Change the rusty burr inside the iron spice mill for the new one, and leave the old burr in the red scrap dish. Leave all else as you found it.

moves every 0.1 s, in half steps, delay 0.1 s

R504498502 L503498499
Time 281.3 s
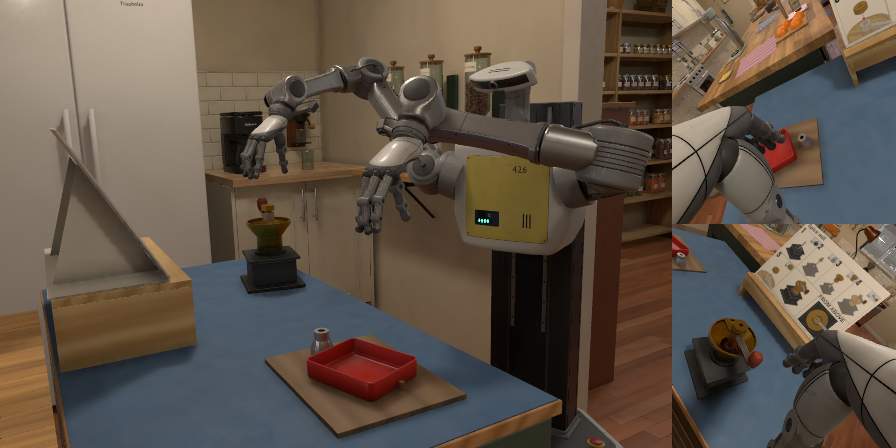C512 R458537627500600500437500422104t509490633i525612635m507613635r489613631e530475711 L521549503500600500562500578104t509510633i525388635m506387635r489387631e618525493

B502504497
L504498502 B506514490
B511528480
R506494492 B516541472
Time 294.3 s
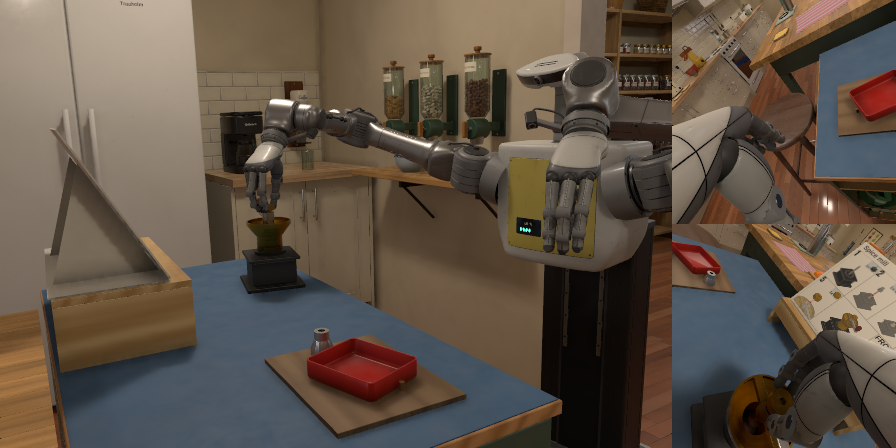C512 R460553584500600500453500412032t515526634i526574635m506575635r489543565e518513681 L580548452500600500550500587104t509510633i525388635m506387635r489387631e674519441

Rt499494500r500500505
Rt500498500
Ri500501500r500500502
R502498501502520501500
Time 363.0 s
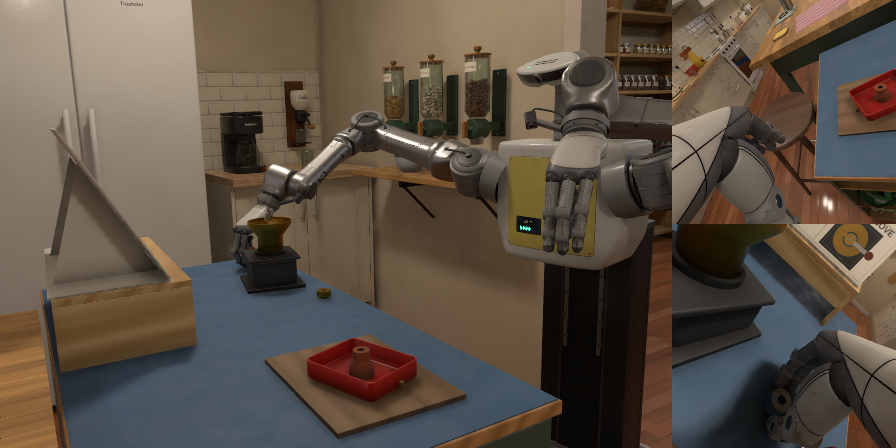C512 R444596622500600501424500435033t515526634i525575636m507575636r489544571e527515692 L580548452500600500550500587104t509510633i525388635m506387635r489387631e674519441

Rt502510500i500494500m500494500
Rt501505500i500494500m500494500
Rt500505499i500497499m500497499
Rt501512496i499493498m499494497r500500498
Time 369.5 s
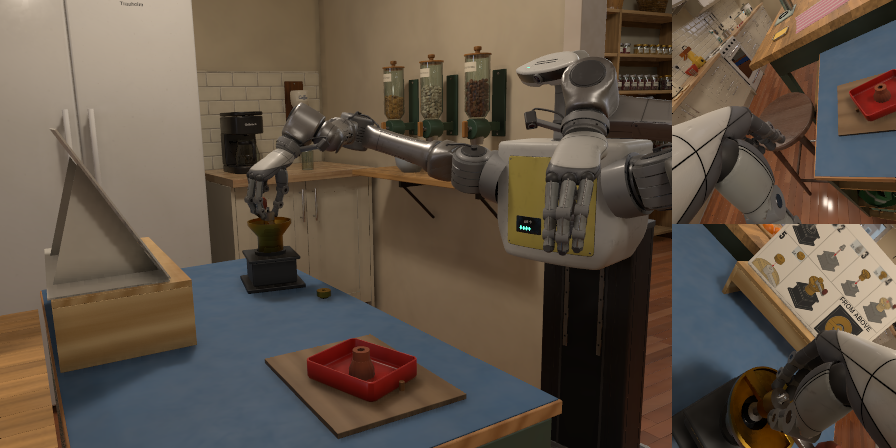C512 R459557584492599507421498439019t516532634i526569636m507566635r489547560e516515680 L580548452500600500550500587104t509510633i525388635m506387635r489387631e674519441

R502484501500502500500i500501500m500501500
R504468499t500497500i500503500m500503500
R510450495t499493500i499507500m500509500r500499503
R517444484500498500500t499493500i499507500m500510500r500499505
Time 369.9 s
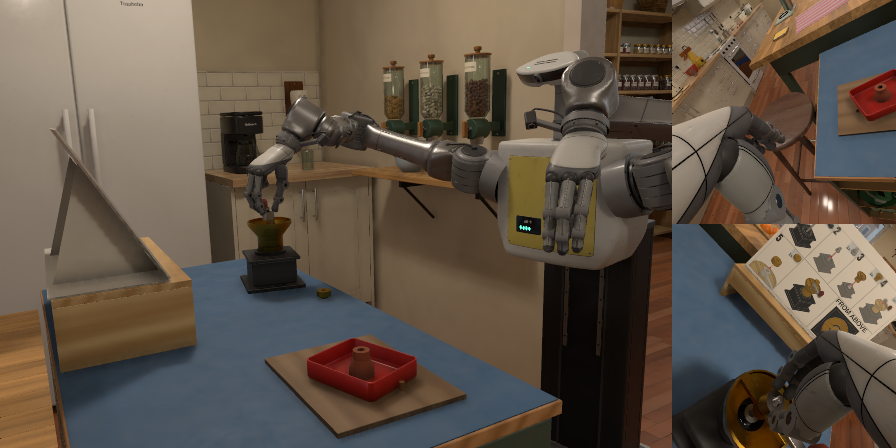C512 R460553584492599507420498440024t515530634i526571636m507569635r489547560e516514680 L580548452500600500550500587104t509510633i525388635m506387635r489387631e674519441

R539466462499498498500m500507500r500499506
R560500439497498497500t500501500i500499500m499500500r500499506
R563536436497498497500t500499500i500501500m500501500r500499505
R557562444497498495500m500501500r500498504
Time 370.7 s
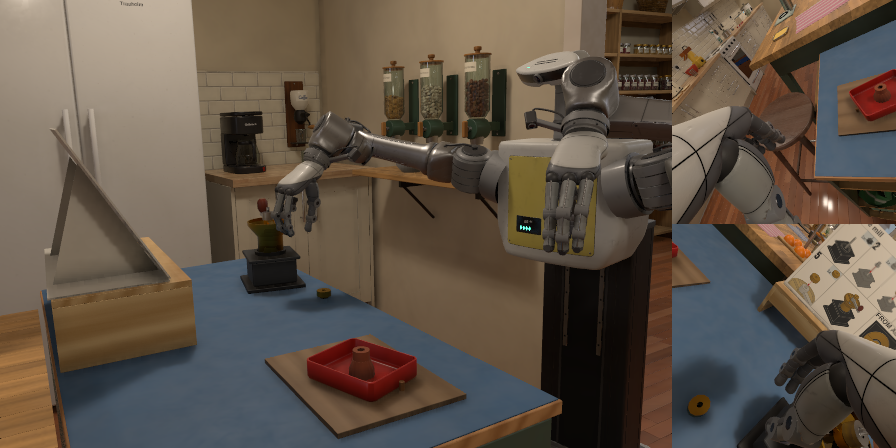C512 R480566564497600504422500437038t514524634i526578636m507578635r489544571e508519669 L580548452500600500550500587104t509510633i525388635m506387635r489387631e674519441

R545580455495498494500
R542574458497498495500
R535558469
R525542478498498499500
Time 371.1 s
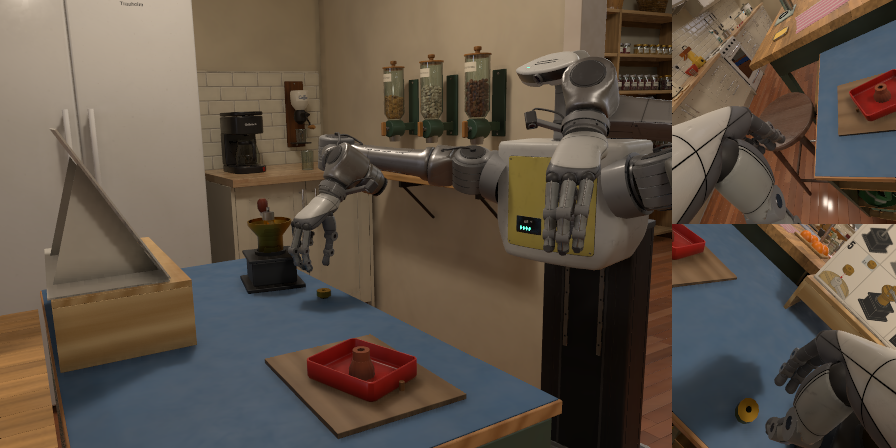C512 R489583554500600501423501436038t514524634i526578636m507578635r489544571e502529661 L580548452500600500550500587104t509510633i525388635m506387635r489387631e674519441

R514520490
hold
R502498501
hold
R502498501
hold
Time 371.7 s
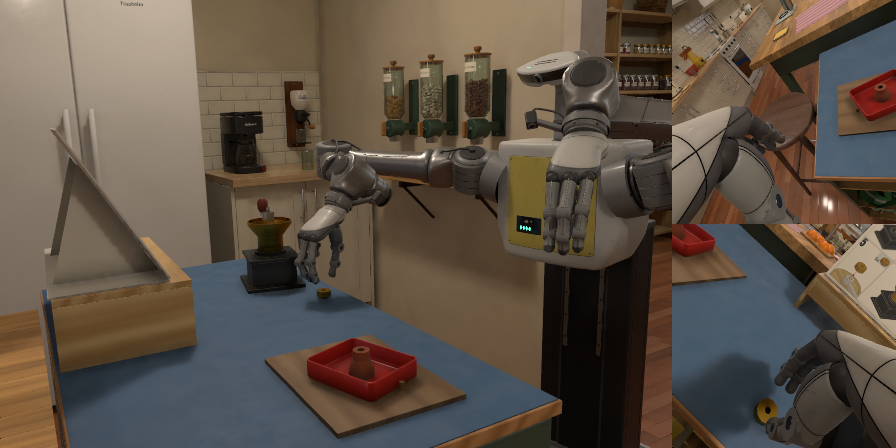C512 R491587552500600501423500436038t514524634i526578636m507578635r489544571e500533658 L580548452500600500550500587104t509510633i525388635m506387635r489387631e674519441

R501498502
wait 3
R501520502
R501540502
R501544502
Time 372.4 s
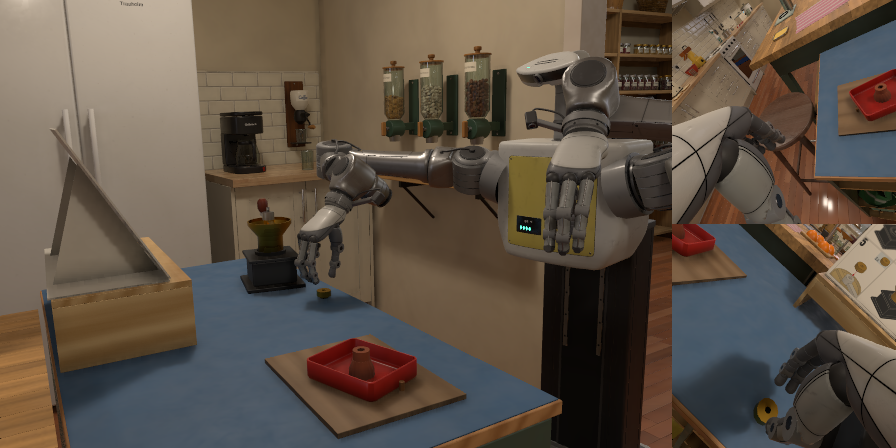C512 R491588552500600501423500436038t514524634i526578636m507578635r489544571e500534658 L581548452500600500550500587104t509510633i525388635m506387635r489387631e674519441

R501534502
R502518501e496506499
R502504501
hold
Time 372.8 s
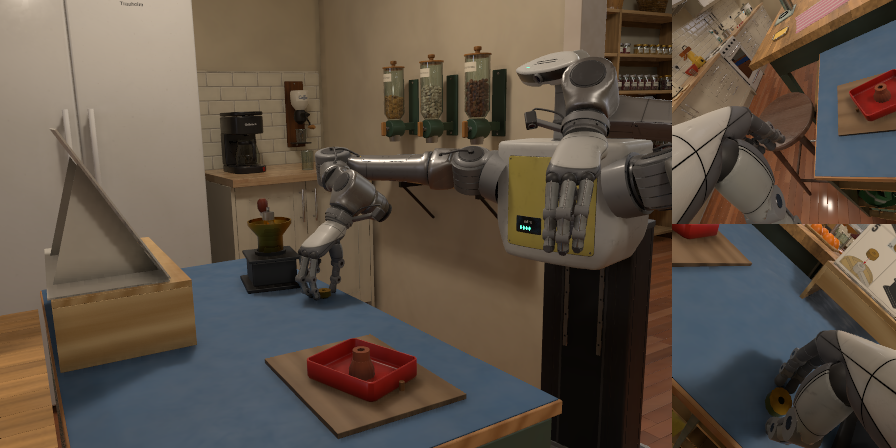C512 R491596552500600501423500436038t514524634i526578636m507578635r489544571e500538658 L580548452500600500550500587104t509510633i525388635m506387635r489387631e674518441

Rt500503500i500497500m500498500
Rt501506500i500494500m500495500
Rt501509500i500491500m500492500
Rt502510500i500494500m500490500
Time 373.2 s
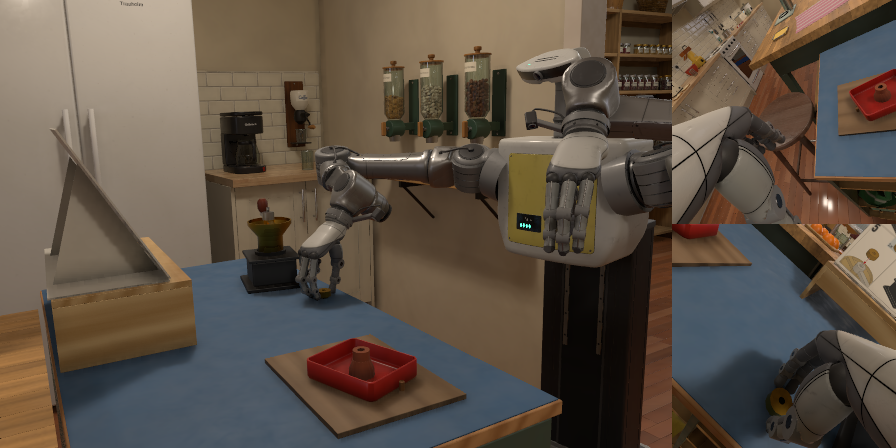C512 R491596552500600501423500436033t515527634i526575636m507576635r489544571e500538658 L580548452500600500550500587104t509510633i525388635m506387635r489387631e674518441

Rt500499500i500498500m500495500
Rt500504499i499496499m500499499
Rt501510497i499494498m500498498r500500498
Rt502515496i499493498m500496498r500500497
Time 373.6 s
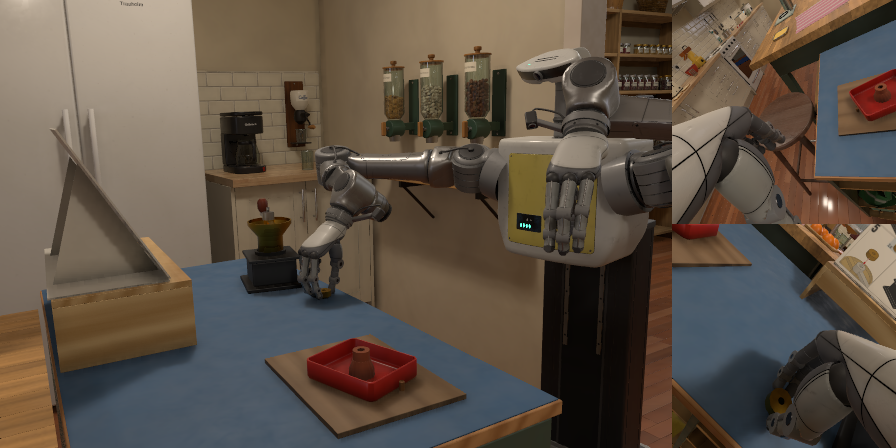C512 R491596552500600501423500436026t515528635i526571636m507571636r489544571e500538658 L580548452500600500550500587104t509510633i525388635m506387635r489387631e674518441

Rt501514496r500500497
Rt501514497i499492498m499494498r500500497
Rt501513497r500500497
R502492501t501513497r500500497
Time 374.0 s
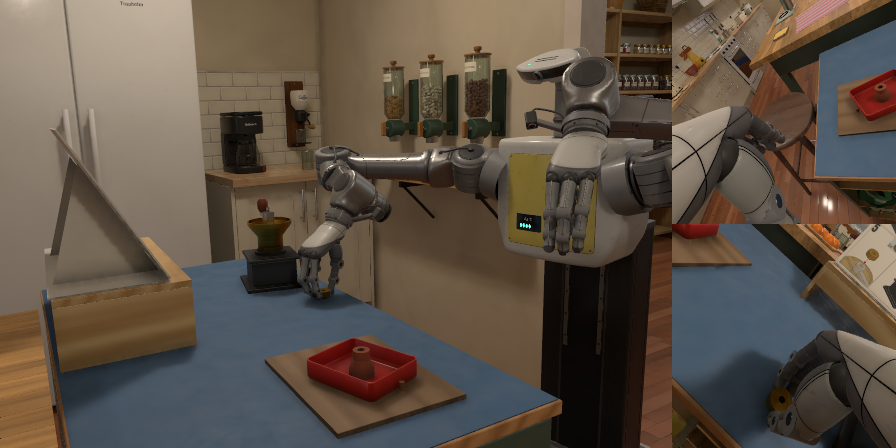C512 R491596552500600501423500436024t515530634i526571636m507571635r489544567e500538658 L580548452500600500550500587104t509510633i525388635m506387635r489387631e674518441

R502486501t501514496m500494498r500501497
R502480501t501514496r500501497
R501478502t501514496i499491498r500501497
R501484502t501514496r500501497
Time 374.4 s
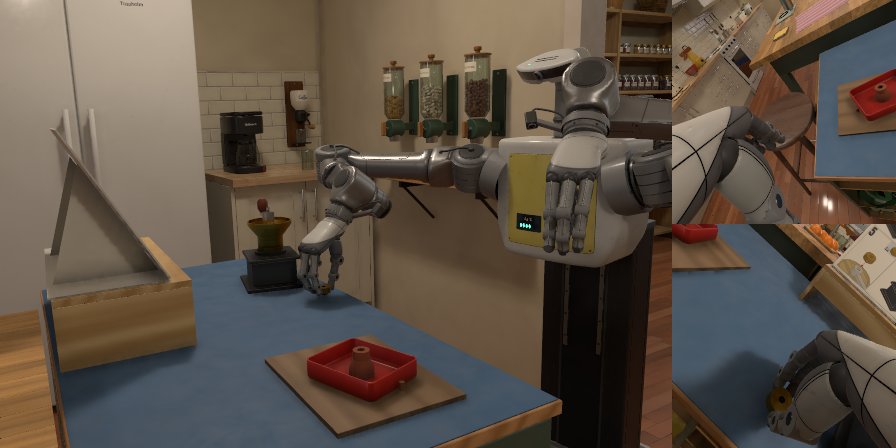C512 R491593552500600501423500436024t515530634i526571636m506570635r489545563e500536658 L580548452500600500550500587104t509510633i525388635m506387635r489387631e674518441

Rt501515496
Rt501515496r500501498
Rt501515496r500501499
R500494500t501515496 Le496510501
R499476502500496500500t501515496
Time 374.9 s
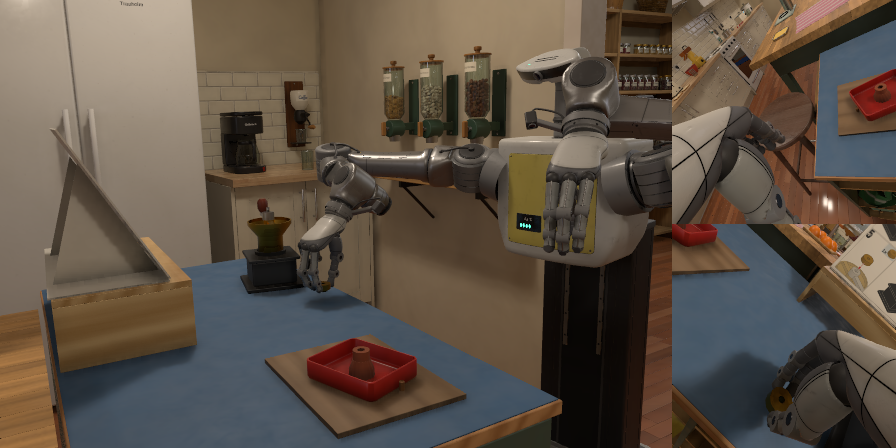C512 R491592552500600501423500436024t515530634i526570636m507570635r489546560e500535658 L580548452500600500550500587104t509510633i525388635m506387635r489387631e674518441

R496452505500490500500t501515496
R487428517500484500500t501515496
R474416532500478500500t501515496
R462412543500476500500t501515496
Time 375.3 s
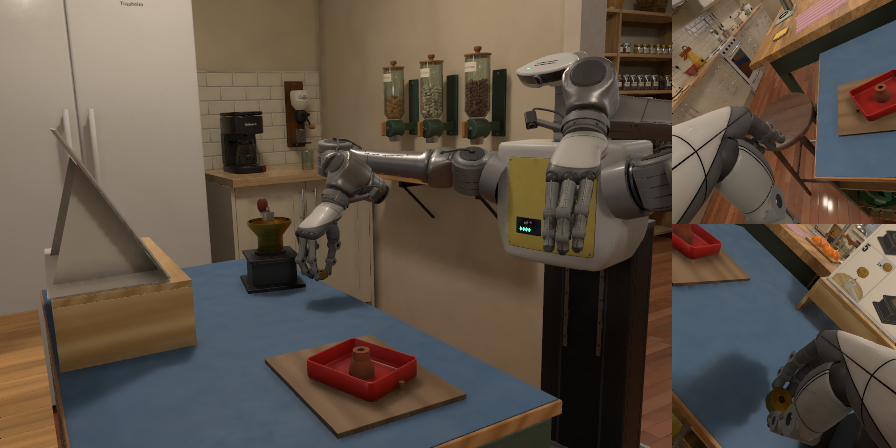C512 R489583554500600501428500431024t515530634i526570636m507570635r489546560e502531661 L580548452500600500550500587104t509510633i525388635m506387635r489387631e674519441

R454414549498476499500t501515496i498491497
R451414550498476499500t501515496
R451416552500476500500t501515496
R448418553502474501500t501515496
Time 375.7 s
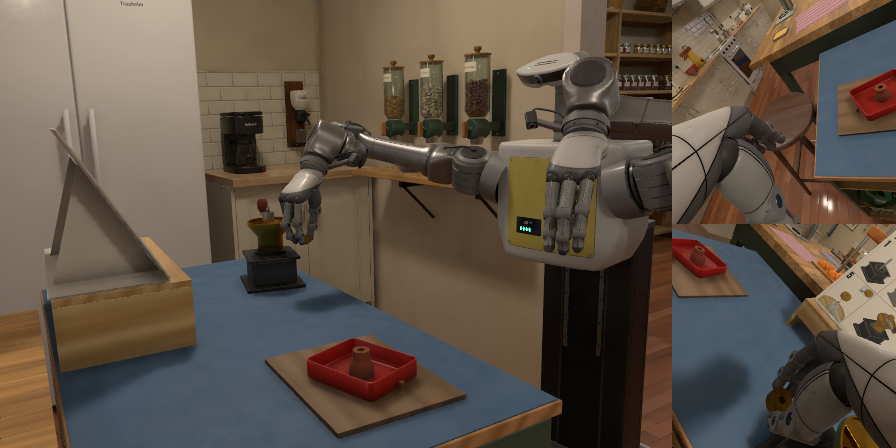C512 R480565563500600500442500419024t515530634i526570636m507570635r489546560e509520673 L580548452500600500550500587104t509510633i525388635m506387635r489387631e674519441

R445424557500474500500t501515496
R442442562500474500500t501515496
R441458564502476501500t501515496
R450476554502480501500t501515496
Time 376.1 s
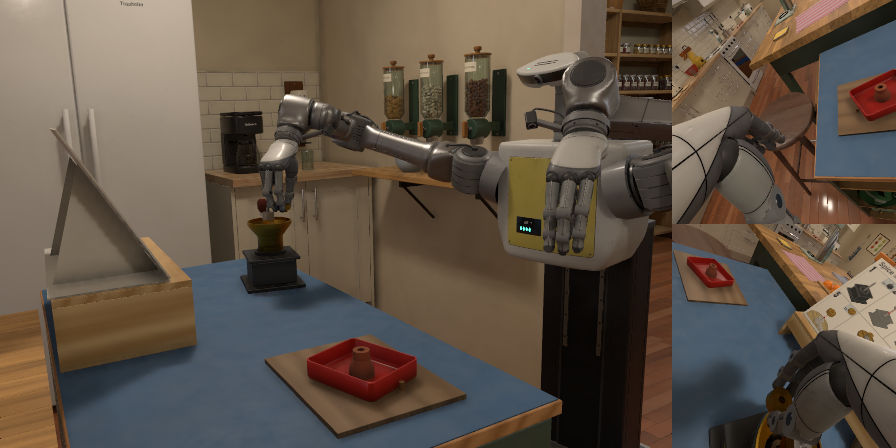C512 R468550576500600500458500409024t515530634i526570636m506570635r489546560e514515678 L580548452500600500550500587104t509510633i525388635m506387635r489387631e674519441

R465490540500486500500t501515496
R482496519t501515496
R496498507502498501500t501515496
Rt501515496
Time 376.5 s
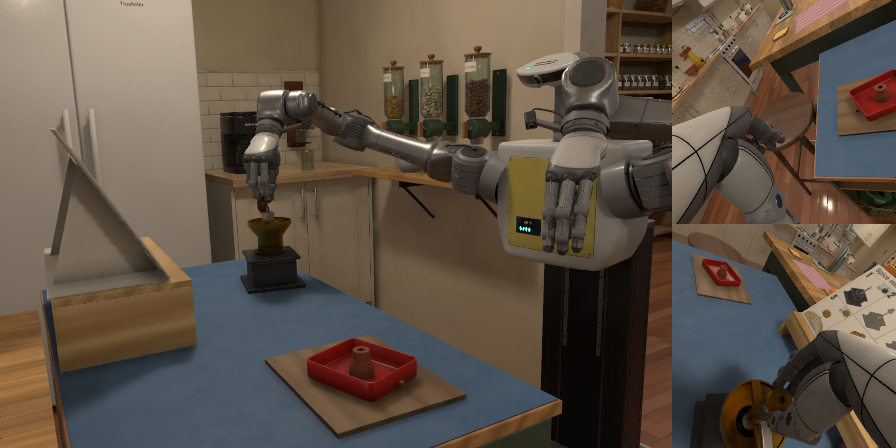C512 R459547584500600499468500405024t515530634i526570636m506570635r489546560e515515679 L580548452500600500550500587104t509510633i525388635m506387635r489387631e674519441

Rt501515496
Rt500515496
R504502499t500515496
R505506497t500515496
